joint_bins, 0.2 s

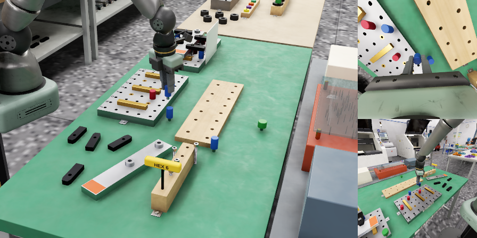R joints 48 26 -13 112 16 39 -61, 310 -402 912, 10 -2 -99, -17 -99 0, 20. Torso joints 500. Base. Camera -693 -1235 1547, 68 53 -50, 63 -78 3

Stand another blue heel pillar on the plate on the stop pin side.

128 123 129 143 129 117 127 1 128 128 128 128
